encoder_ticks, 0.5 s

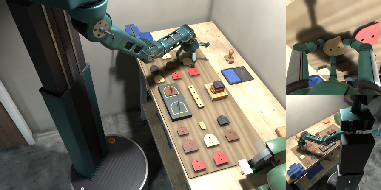R joints -65 38 54 10 -53 164, 304 522 877, 0 0 -100, -21 -98 0, 57, tips 0 -36 152, 33 19 152, -32 18 152. Torso joints 750. Base. Camera 550 -613 1870, -28 60 -75, 91 41 -1
1306,2477,2660,2166,1449,3913,57,0,-36,152,33,19,152,-32,18,152,750,0,0,2048

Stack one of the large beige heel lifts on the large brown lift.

1307,2472,2695,2163,1419,3919,37,0,-8,141,-2,-1,135,2,-1,135,750,0,0,2048
